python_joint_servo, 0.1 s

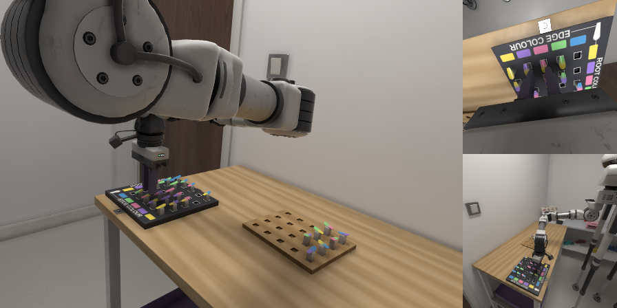R joints -5 80 -98 106 -102 86 -72, 490 410 62, 0 0 -100, -7 100 0, 22. Torso joints 687. Base. Camera 163 -272 382, 64 72 -27, 76 -64 9
arm.servo_j([-0.083, 1.398, -1.704, 1.846, -1.776, 1.492, -1.260])
arm.gripper.move(0.022)
torso.move(0.687)
base.move(0.000, 0.000, 0.000)

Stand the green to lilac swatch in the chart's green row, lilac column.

arm.servo_j([0.042, 1.423, -1.708, 1.923, -1.760, 1.495, -1.301])
